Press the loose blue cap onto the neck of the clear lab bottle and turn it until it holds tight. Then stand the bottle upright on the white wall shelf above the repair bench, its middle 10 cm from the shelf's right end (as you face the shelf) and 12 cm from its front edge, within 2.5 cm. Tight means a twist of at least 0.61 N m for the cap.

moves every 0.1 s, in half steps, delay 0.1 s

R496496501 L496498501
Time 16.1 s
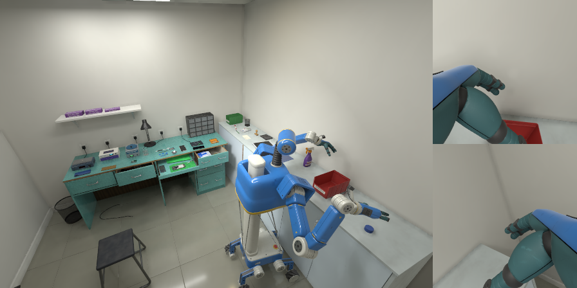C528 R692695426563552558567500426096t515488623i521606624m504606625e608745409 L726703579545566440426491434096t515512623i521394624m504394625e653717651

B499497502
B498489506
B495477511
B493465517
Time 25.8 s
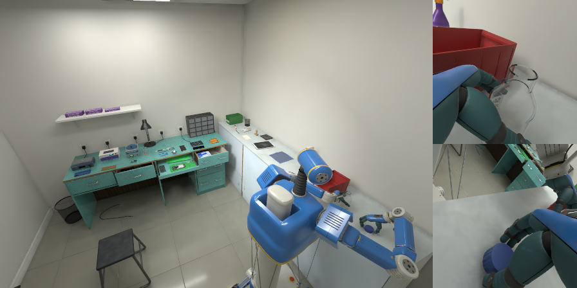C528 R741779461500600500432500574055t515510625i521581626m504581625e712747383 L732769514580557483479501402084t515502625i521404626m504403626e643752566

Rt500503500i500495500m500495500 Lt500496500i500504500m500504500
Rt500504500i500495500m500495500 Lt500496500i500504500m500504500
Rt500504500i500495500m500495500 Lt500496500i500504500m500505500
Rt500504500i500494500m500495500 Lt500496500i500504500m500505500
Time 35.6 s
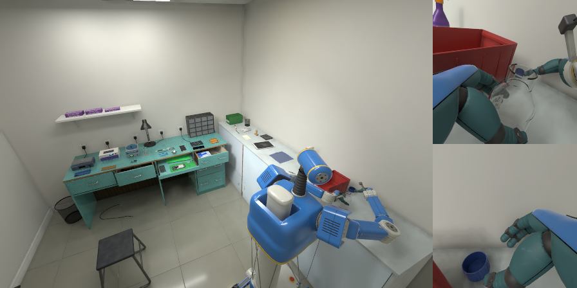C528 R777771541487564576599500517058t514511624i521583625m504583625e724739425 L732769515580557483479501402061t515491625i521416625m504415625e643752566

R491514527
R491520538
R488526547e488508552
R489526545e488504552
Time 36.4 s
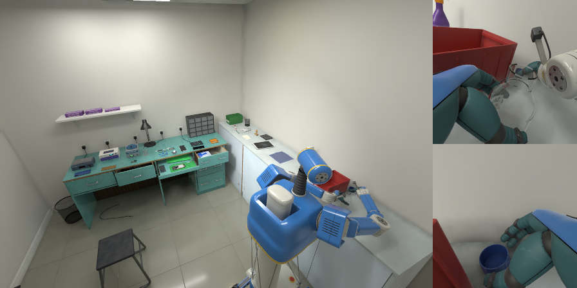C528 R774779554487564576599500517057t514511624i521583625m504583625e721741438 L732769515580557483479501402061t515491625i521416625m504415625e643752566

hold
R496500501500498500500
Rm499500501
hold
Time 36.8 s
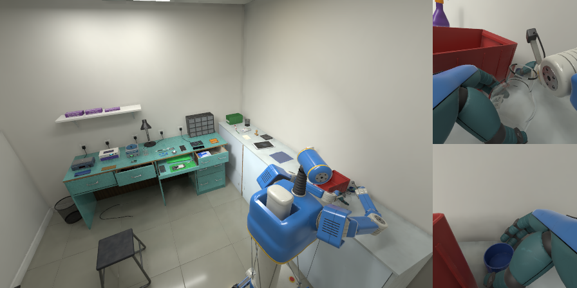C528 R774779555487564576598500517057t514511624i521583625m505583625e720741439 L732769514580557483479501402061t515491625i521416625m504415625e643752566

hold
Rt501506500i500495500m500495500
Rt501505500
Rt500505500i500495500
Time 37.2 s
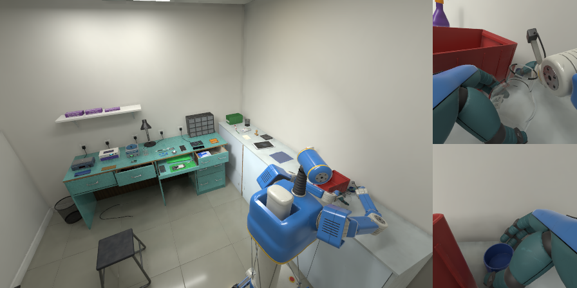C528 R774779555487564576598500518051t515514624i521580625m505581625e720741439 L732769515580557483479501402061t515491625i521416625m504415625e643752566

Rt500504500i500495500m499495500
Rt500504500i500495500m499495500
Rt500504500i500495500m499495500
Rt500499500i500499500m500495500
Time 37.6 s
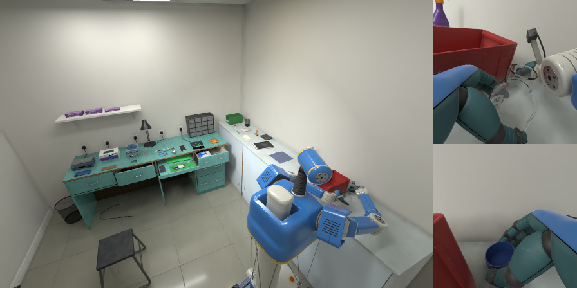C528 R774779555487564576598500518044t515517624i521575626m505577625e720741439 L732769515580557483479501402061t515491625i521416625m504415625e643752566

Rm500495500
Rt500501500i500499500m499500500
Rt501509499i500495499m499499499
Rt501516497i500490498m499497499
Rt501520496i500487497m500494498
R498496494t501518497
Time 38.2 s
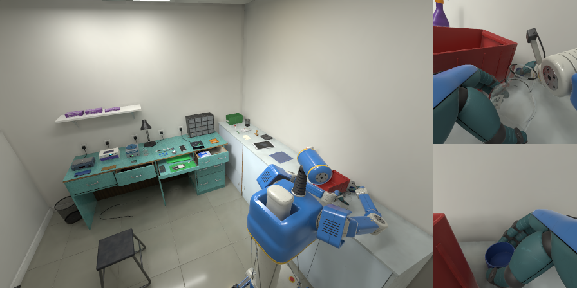C528 R774779556487564576598500518041t515519624i521574625m504576625e720741439 L732769515580557483479501402061t515491625i521416625m504415625e643752566

R498488490m500493499
R500472478i499487498
R502452465
R502440448
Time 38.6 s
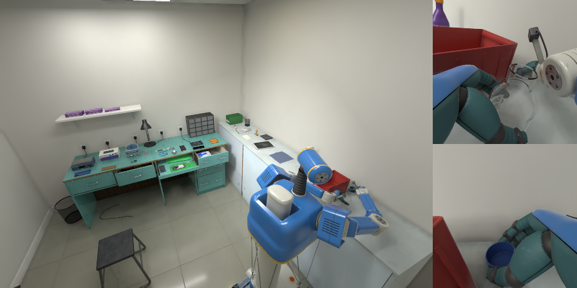C528 R775777553486564575598500518040t515519624i521573625m504575625e722740435 L732769515580557483479500402061t515491625i521415625m504415625e643752566

R499440441t501513498i499491498m500496499
R497446435496500500500
R498452432488500496500
R497454430478498493500e516448447
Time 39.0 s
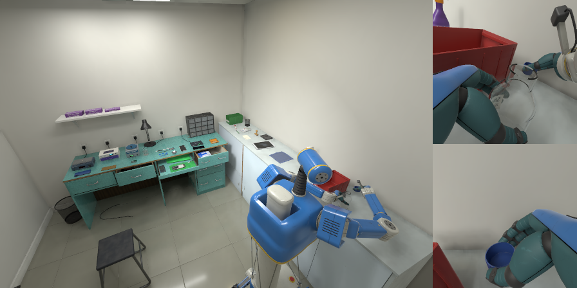C528 R775767542487566574598500517041t515518624i521573625m504575625e725736423 L732769515580557483479501402061t515491625i521415625m504415625e643752566

R495458431469496491500t502516497i500490498m500495499
R497462430462494489500t502518497i500488498
R497468430457494489500t502519496i500488497m500494498
R498474428456494487500
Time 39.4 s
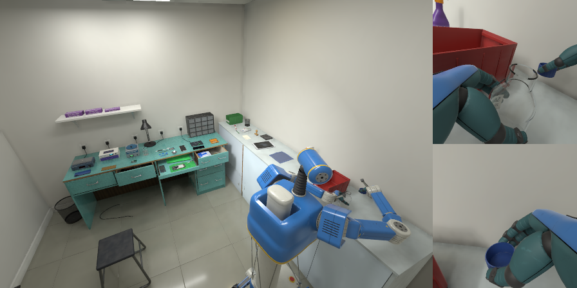C528 R775760528490580559598497520040t515519624i521573626m504575625e727724415 L732769515580557483479501402061t515491625i521416625m504415625e643752566

R498480428456494487500
R499484425456494487500t502516497i499490498m500495499
R500488427457494489500t502517497i499489498
R500492427457496489500t501513498i499491499m500496500
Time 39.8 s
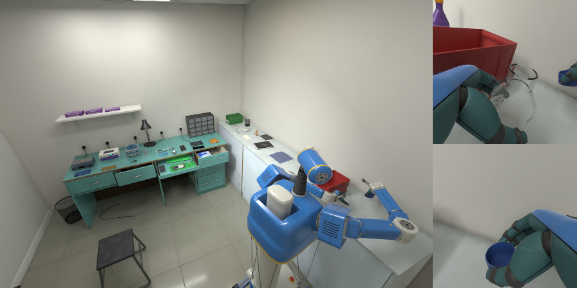C528 R775758513496594534597495524040t515519624i521573625m504575625e727716410 L732769514580557483479501402061t515491625i521415625m505415625e643752566

R500496427457496489500m500496499e499462485 Le500502500
R500496427456496487500i500491498
R500496427456494487500
R500498427456494487500
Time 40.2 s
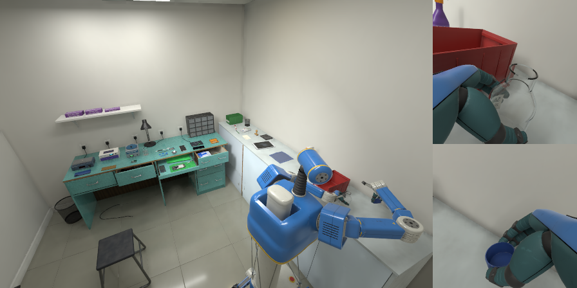C528 R776758498503600507596495528041t515519624i521573626m504575625e727709406 L732769514580557483479501402061t515491625i521415625m505415625e643752566

R500500427457494489500
R500504427457496489500
R500508427456496487500
R500520432458496486500
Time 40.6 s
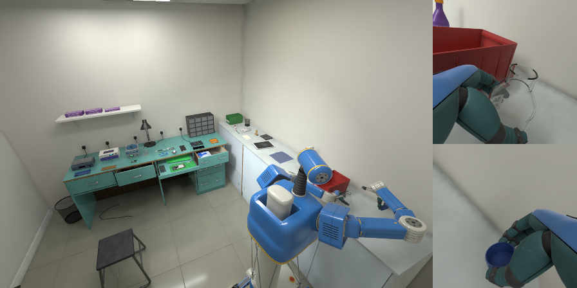C528 R777758483511597479594496533041t515519624i521573625m504575625e726706403 L732769514580557483479501402061t515491625i521415625m505415625e643752566

R499532436457496489500
R499546447457496489500e502506512
R498560462457494489500e506512528
R496564478463494488500e508526531
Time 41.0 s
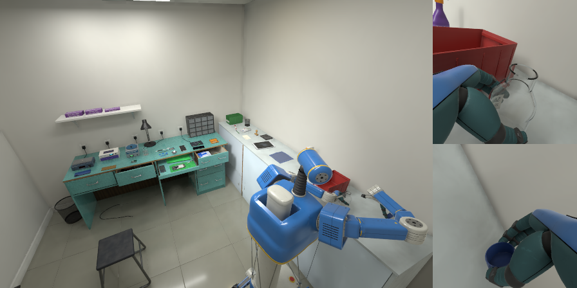C528 R777765471520586454593498537041t515519624i521573625m504575625e726707404 L732769514580557483479501402061t515491625i521415625m505415625e643752566

R496558491473496491500e507528536 Lt504455488
R497544497485498495500e505528524
R498528501e503516518
R498512501e502508510
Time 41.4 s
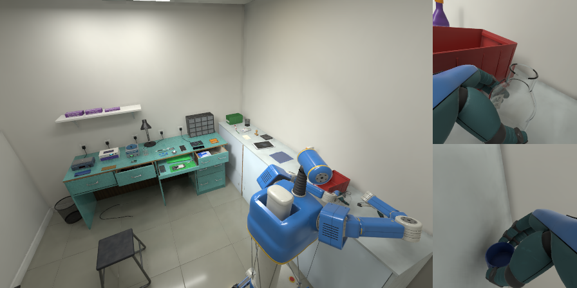C528 R778776468525577441592500539041t515519624i521573625m504575625e727711408 L732769514580557483479501402061t516491625i521416626m505415625e643752566

Re502508506
hold
hold
R496498500
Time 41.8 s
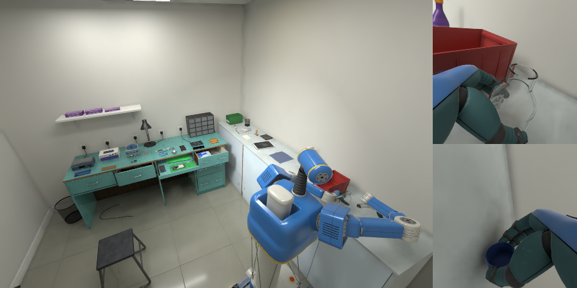C528 R778777468525577441592500539041t515519624i521573625m504575625e727712409 L732769514580557483479501402061t516491625i521416626m505415625e643751566

hold
R496498501
R498502501
R498506501
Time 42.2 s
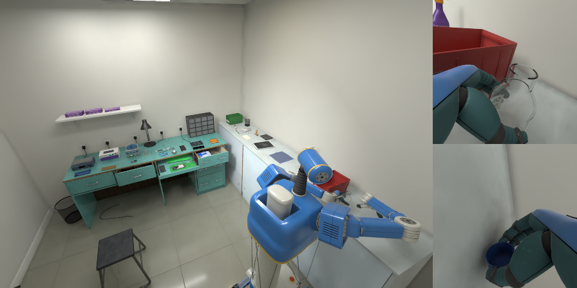C528 R778778468525577441592500539041t515519624i521573625m504575625e727712409 L732769514580557483479501402061t516491625i521416626m505415625e643752566

R497506499
R496504501t500513497m501496499
R497496499t500515497i499490498
hold
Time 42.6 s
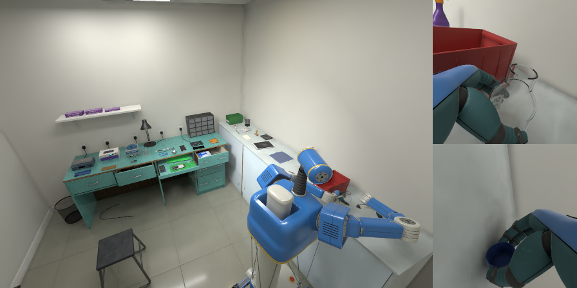C528 R778778468525577441592500539040t514519624i521573625m504575625e727713409 L732769514580557483479501402061t516491625i521416626m505415625e643752566

R497494499m500495499
Rt502514497
hold
hold
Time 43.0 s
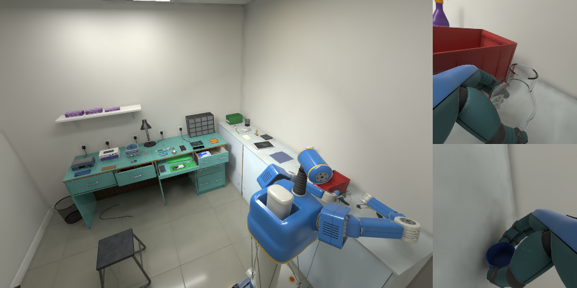C528 R778778468525577441592500539040t514519624i521573625m504575625e727713409 L732769514580557483479501402061t516491625i521416626m505415625e643752566

R496496501t501509499i500494499m500497500
Rt500502500i500499500m500499500
Rt500498500i500502500m500502500
Rt500497500i500504500m500504500
Rt500493500i500509500m500508500
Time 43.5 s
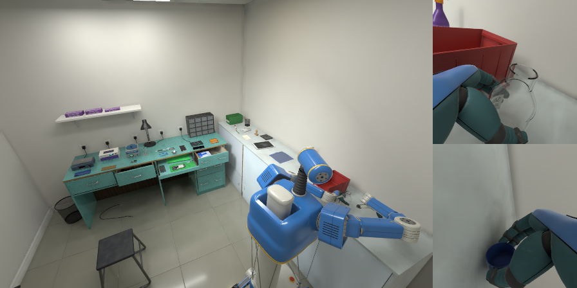C528 R778778468525577441592500539044t514517624i521575625m504577625e727713409 L732769514580557483479501402061t516491625i521416625m505415625e643752566

Rt501493500i500508500
Rt501495500m500504500
Rt501498500m500501500
R497496499502500499500
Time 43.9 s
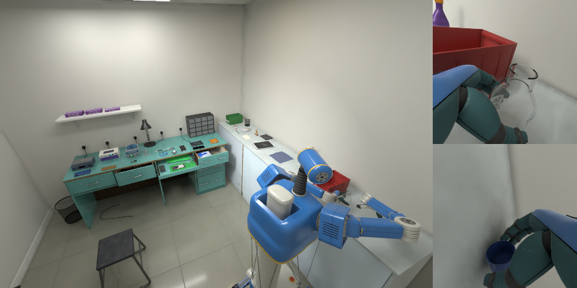C528 R778778468525577441592500539058t515510624i521583625m504584625e727713409 L732769514580557483479501402061t516491625i521416626m505415625e643752566

R497496499508500503500
R499494496518502508500
R500494494528502513500
R501494491535500514500
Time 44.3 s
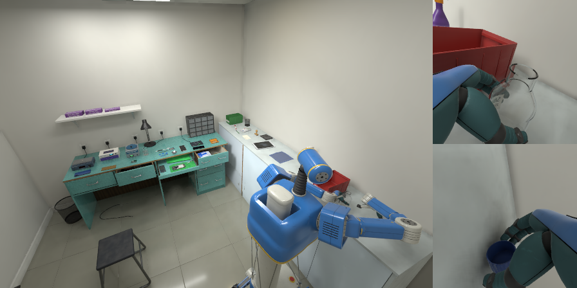C528 R778778468522582447592500539059t515510624i521583625m504584625e727712404 L732769514580557483479501402061t516491625i521416626m505415625e643751566

R501492491538500515500
R502492493538500515500
R502492493538500515500
R501494491539500517500
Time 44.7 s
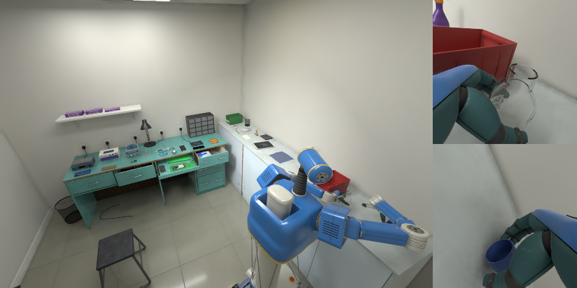C528 R778778468513594468592500539059t515510624i521583625m504584625e724712393 L732769514580557483479501402061t516491625i521416626m505415625e643752566

R501494491539500517500
R501496491538500515500
R502496493540500515500e482498460
R500496494540500515500
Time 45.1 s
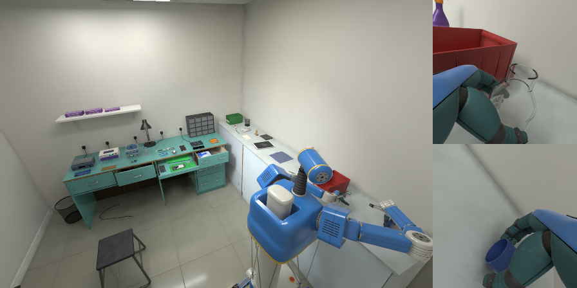C528 R778778467503600493592500539059t515510624i521583625m504584625e720712384 L732769514580557483479501402061t516491625i521416626m505415625e643751566

R500496494539500517500
R501496491539500517500
R501496491539500517500
R501498491538500515500
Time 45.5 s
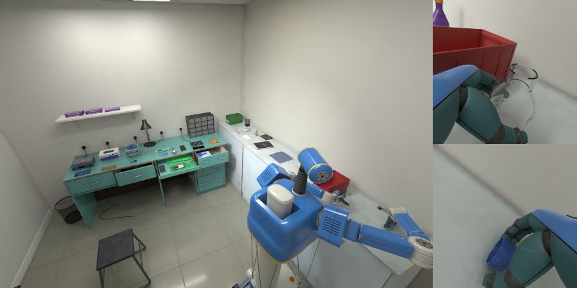C528 R778778466491598519592501539059t515510624i521583625m504584625e716712377 L732769514580557483479501402061t516491625i521416626m505415625e642751566

R501498491538502515500
R500498494538502515500
R500498494539500517500
R500500496541500517500
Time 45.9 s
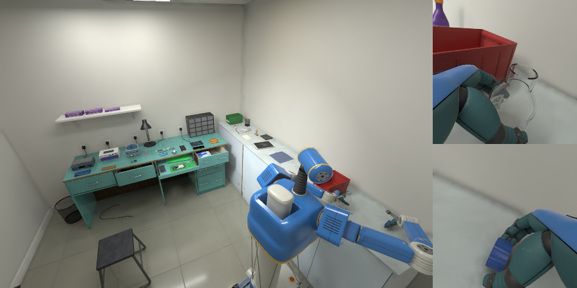C528 R778778466482589542592501538059t515510624i521583625m504584625e713715373 L732769514580557483479501402061t516491625i521416626m505415625e642751566

R502500493541500517500
R500502494538500515500
R500500494538500515500
R499500496539500517500e485570495
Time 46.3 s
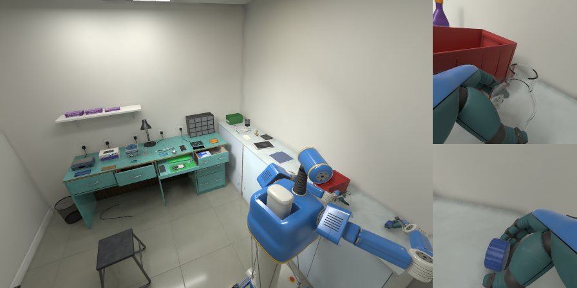C528 R779778465473573563592500539059t515510624i521583625m504584625e710725370 L732769514580557483479501402061t516491625i521416625m505415625e642751566

R499500496541500517500
R499500498541500517500
R499500498540500515500
R499502496535502514500e479582517
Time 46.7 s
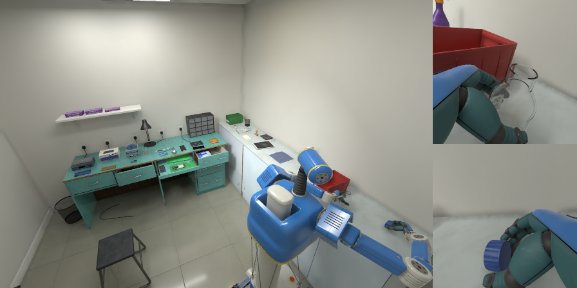C528 R779777465466551579592501539059t515510624i521583625m504584625e707739370 L732769514580557483479501402061t516491625i521416626m505415625e643752566

R497502497526502512500
R497500497515500507500e487548516
R497496499508500503500
hold
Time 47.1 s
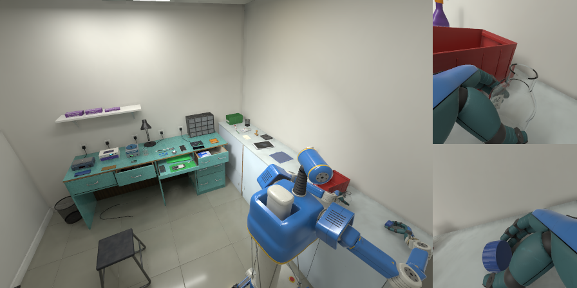C528 R779777465464535586592500538059t515510624i521583625m504584625e704749372 L732769514580557483479501402061t516491625i521416626m505415625e643751566

hold
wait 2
R497494503
R496494506
hold
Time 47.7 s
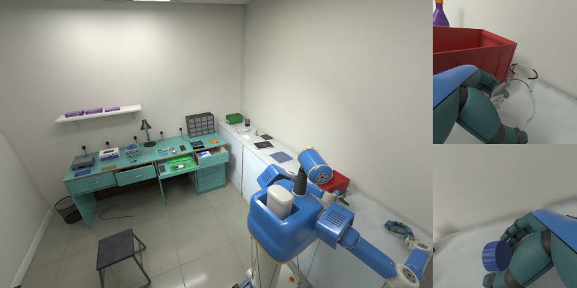C528 R779777465464534587592501538059t515510624i521583625m504584625e704749372 L732769514580557483479501402061t516491625i521416626m505415625e643752566

hold
hold
R498498507
R500500511
R500500511
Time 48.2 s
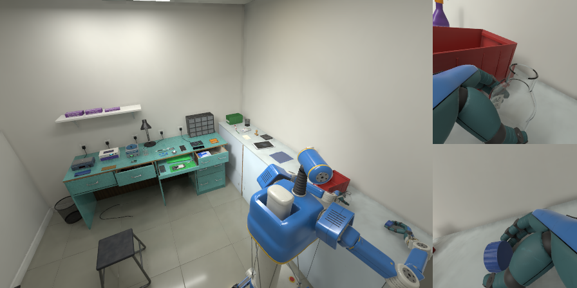C528 R779777466464535587592501538059t515510624i521583625m504584625e704749373 L732769514580557483479501402061t516491625i521416626m505415625e643752566

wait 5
R497496499
hold
hold
R497496499
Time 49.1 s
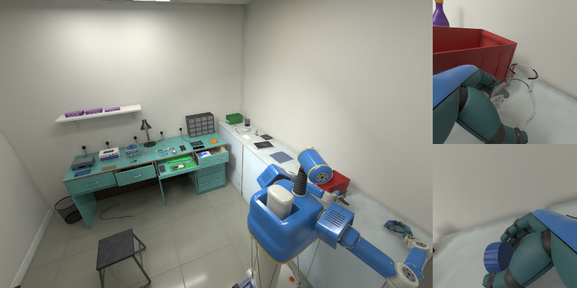C528 R780778466464535587592501538059t515510624i521583625m504584625e704749373 L732769514580557483479501402061t516491625i521416626m505415625e643752566

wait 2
Rt500506500i500495500m500495500
hold
Ri500495500m500495500
Rt500504500i500495500m500495500
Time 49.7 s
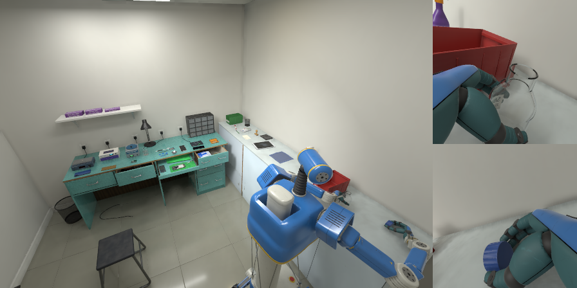C528 R780778466464535587592501538049t515515624i521579625m504579625e704749373 L732769514580557483479501402061t516491625i521416626m505415625e643752566

Rt500504500i500495500m500495500
Rt500504500i500495500m500495500
Rt500499500i500499500m500495500
Rm500495500
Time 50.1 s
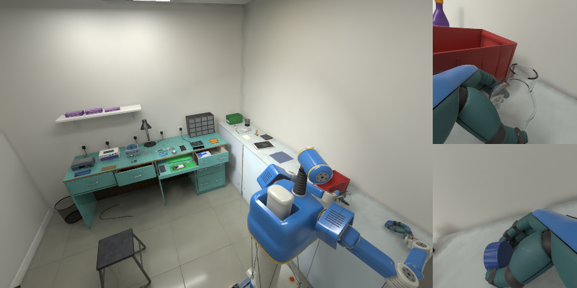C528 R780778466464535587592501538043t515517624i521575626m504573626e704749373 L732769514580557483479501402061t516491625i521416626m505415625e643752566

Rt501509499i500494499m500498499
Rt501521496i500488497m500496498
Rt502529493i500483496m500494497
Rt502526494m500492498
